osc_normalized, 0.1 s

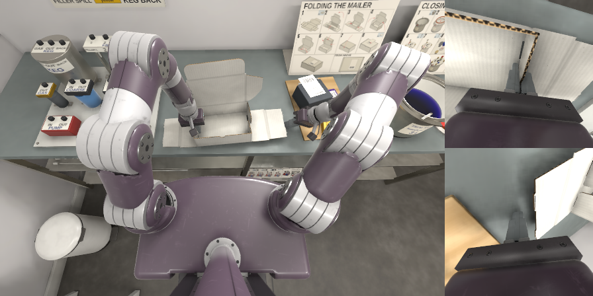R 434 -292 17, 21 48 -85, -4 87 48, 0. L 411 109 16, 1 -10 -99, -6 99 -10, 6. Base. Head 0 66. Camera 2 -2 741, 40 0 -91, 0 -100 0

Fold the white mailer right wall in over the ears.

[0.000, 0.027, 0.039, 0.034, 0.002, -0.002, 1.00, 0.000, -0.001, 0.000, 0.029, 0.000, 0.001, 1.00, 0.000, 0.000, 0.000, 0.000, 0.000]
